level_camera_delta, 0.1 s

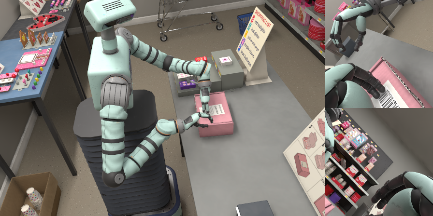R 92 896 965, 81 58 12, 57 -82 8, 20, tips 13 23 105, 17 55 105, 3 55 105. L 92 947 1112, 1 100 -2, -3 2 100, 28, tips 10 -20 104, 18 -61 106, 3 -61 106. Base. Camera 1832, -8 63 77, 99 12 0

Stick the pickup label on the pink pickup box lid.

R500500500500500500500t501500500i500500500m499500501 L492504501500500501505t504506502i500501500m500499500 B500500500
